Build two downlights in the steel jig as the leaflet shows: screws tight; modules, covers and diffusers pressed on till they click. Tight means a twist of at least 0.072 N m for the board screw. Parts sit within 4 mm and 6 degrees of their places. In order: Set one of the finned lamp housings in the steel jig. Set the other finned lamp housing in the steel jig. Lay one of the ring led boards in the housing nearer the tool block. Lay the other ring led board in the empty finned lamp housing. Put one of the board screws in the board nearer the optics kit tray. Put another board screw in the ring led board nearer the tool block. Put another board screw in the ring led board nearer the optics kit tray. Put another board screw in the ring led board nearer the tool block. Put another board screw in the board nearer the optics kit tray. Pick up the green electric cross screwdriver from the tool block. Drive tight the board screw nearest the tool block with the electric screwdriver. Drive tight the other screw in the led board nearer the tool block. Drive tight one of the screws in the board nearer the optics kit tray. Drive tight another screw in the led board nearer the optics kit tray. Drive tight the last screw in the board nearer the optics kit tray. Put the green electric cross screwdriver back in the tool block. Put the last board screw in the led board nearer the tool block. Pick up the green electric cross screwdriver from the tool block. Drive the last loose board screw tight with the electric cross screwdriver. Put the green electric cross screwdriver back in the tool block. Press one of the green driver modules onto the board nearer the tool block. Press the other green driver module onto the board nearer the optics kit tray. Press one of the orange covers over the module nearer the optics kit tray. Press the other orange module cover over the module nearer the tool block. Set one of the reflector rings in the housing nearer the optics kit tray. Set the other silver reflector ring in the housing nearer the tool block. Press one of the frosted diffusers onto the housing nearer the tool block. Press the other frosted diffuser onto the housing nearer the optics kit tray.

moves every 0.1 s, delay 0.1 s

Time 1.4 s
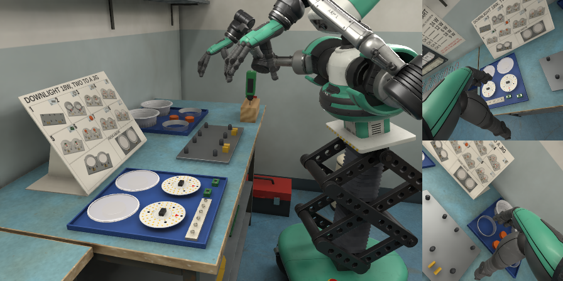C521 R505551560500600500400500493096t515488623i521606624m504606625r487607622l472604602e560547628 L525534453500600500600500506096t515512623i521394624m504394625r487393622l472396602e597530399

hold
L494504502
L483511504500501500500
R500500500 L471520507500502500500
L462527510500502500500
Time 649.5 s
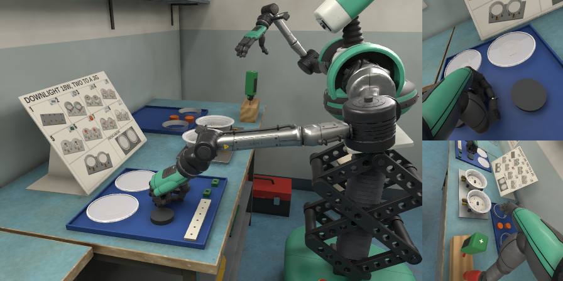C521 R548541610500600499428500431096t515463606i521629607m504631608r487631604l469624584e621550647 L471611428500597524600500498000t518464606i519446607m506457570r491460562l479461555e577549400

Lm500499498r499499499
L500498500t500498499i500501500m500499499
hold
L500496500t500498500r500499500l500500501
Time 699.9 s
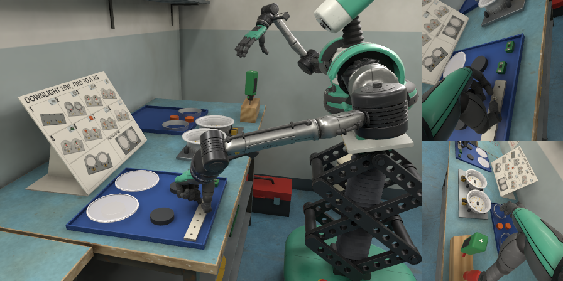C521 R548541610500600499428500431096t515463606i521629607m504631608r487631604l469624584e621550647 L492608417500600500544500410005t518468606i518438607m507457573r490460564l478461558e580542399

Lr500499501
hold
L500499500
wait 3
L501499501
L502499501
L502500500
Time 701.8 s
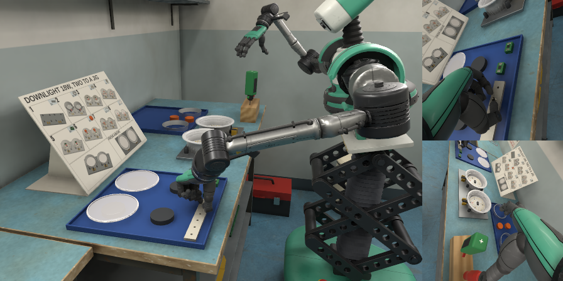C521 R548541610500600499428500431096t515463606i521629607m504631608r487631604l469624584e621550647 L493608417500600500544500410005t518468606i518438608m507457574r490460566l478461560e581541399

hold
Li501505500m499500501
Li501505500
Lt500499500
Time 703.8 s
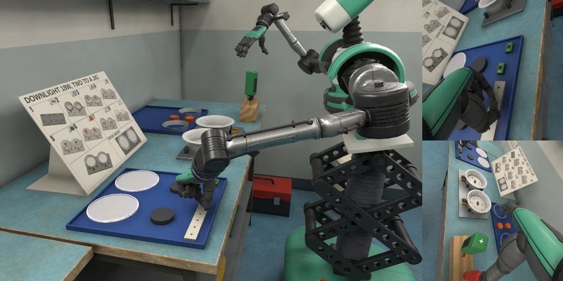C521 R548541610500600499428500431096t515463606i521629607m504631608r487631604l469624584e621550647 L493608417500600500544500410000t518464607i519445608m506456565r490459558l478459552e581541399

Lm500500503r500500502
Lt500497499l501500501
hold
hold
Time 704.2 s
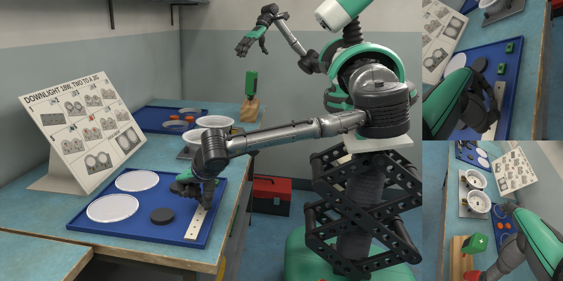C521 R548541610500600499428500431096t515463606i521629607m504631608r487631604l469624584e621550647 L493607417500600500544500410000t518464606i519446608m506456567r490458559l478459554e581541399

hold
hold
L500501500
hold
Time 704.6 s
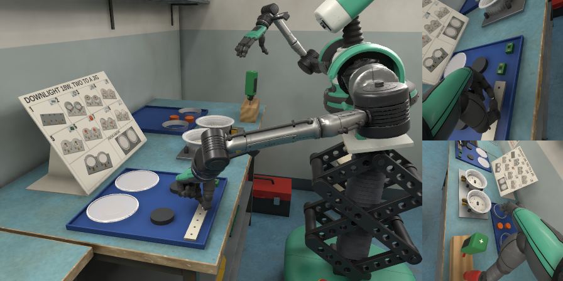C521 R548541610500600499428500431096t515463606i521629607m504631608r487631604l469624584e621550647 L493607417500600500544500410000t518464607i519446608m506456567r490458560l479459554e581541399

L500501500
L500501500
hold
hold
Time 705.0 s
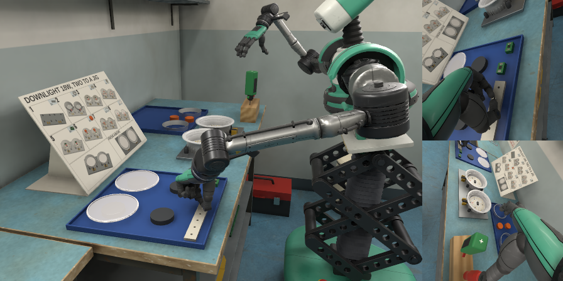C521 R548541610500600499428500431096t515463606i521629607m504631608r487631604l469624584e621550647 L493608417500600500544500410000t518464607i519446608m506456567r490458560l479459554e581541399

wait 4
Lt500499499i500501499
Lt501500500i500501500
Lt500501500i500499500
Lt500502500i500498500
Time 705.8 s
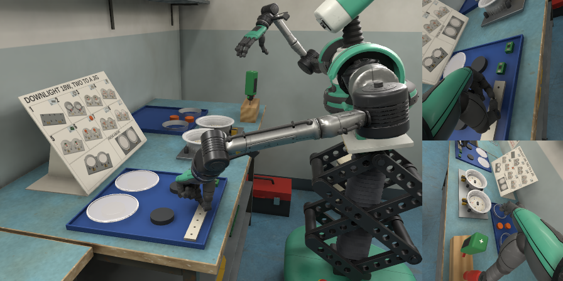C521 R548541610500600499428500431096t515463606i521629607m504631608r487631604l469624584e621550647 L493608417500600500544500410000t518465607i519446608m506456567r490458560l479459554e581541399

Lt500503500i500497500
Lt500503500i499494500m500500502r500500502l500500502
Lt500501500
Lm500500502l500500503
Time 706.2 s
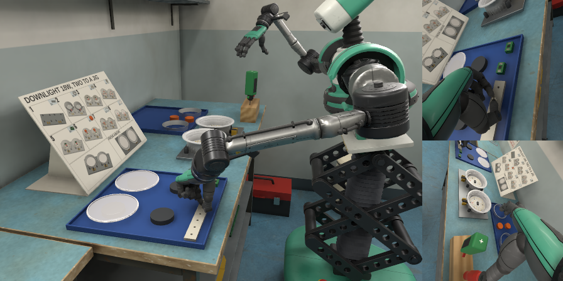C521 R548541610500600499428500431096t515463606i521629607m504631608r487631604l469624584e621550647 L493608417500600500544500410004t518467607i518441608m506456568r490458561l479459555e581541399

Lm500500502r500500502
Lm500500502r500500502
Lm500500502r500500502l500501501
Lm500500502r500500502l500501501
Lm500500502
Lm500500502r500501501l500500501
Lm500500502r500501501
Ll501500501
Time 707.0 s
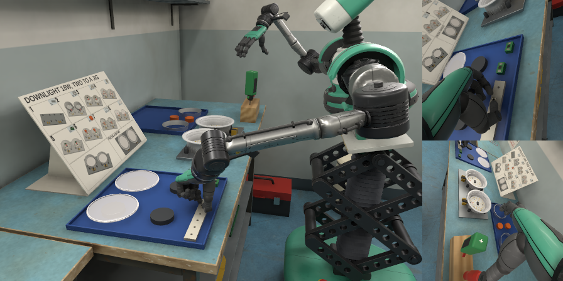C521 R548541610500600499428500431096t515463606i521629607m504631608r487631604l469624584e621550647 L493608417500600500544500410005t518467607i518439608m506456572r490458565l478460558e581541399

Lr500501501
Ll501501501
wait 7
Lt500495500i501505500
hold
Li501505500
Li500505500
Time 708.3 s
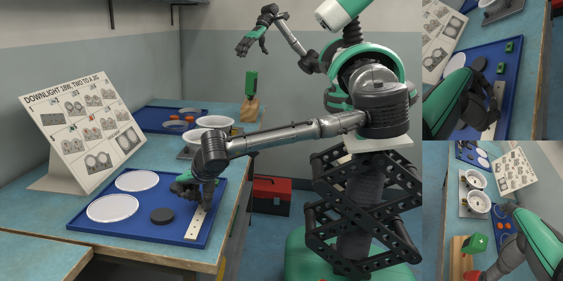C521 R548541610500600499428500431096t515463606i521629607m504631608r487631604l469624584e621550647 L493608417500600500544500410000t518463607i519443608m506456574r490460566l479461560e581541399

Li500505500
Lt500502499i500501499
Lt500499497i500502497m500500498r500499498l500500498
Lm500500497r500500497
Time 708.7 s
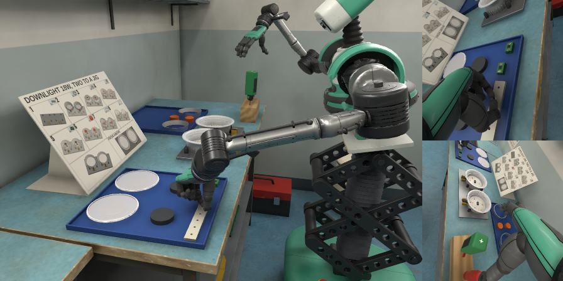C521 R548541610500600499428500431096t515463606i521629607m504631608r487631604l469624584e621550647 L493608417500600500544500410000t518464607i519445608m506456574r490460566l479461560e581541399

Lt500496498i501504498l501500497
Lm500500497r500500497l501500497
Lm500500497r500500497
Lm500500497r500500497l500500498
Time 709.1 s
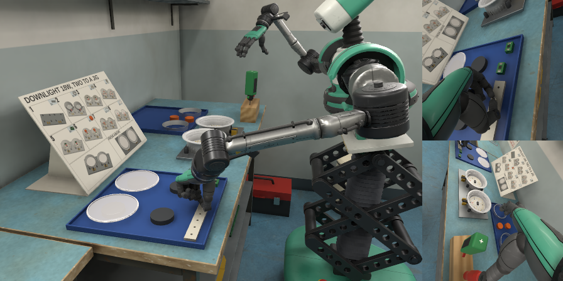C521 R548541610500600499428500431096t515463606i521629607m504631608r487631604l469624584e621550647 L493608417500600500544500410000t517464606i519445607m506456570r490460562l479461556e581541399

Li500504499m500500497r500500497l500500498
Lm500500497l500499498
hold
Lm500500497r500499498l500499499
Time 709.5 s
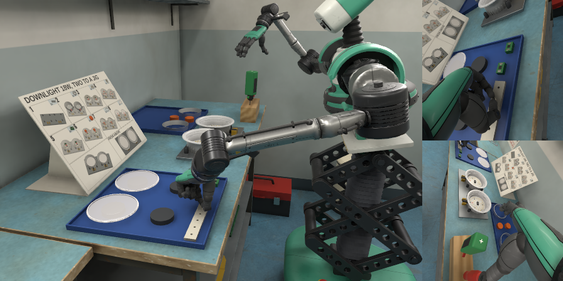C521 R548541610500600499428500431096t515463606i521629607m504631608r487631604l469624584e621550647 L492608417500600500544500410000t517464606i519445608m506456567r490460560l479461554e581541399

hold
L500499500
L501498500r499499499l500499499
hold
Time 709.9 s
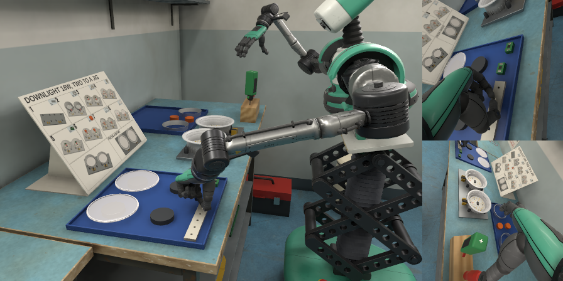C521 R548541610500600499428500431096t515463606i521629607m504631608r487631604l469624584e621550647 L492608418500600500544500410000t517464606i519446608m507456564r490459558l479460553e581541399

L500498500
hold
hold
hold
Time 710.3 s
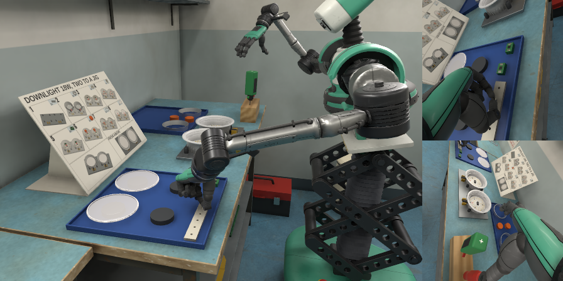C521 R548541610500600499428500431096t515463606i521629607m504631608r487631604l469624584e621550647 L493607417500600500544500410000t517464606i519446608m507456564r490459557l478459552e581541399

hold
hold
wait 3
L500499500
L500498500
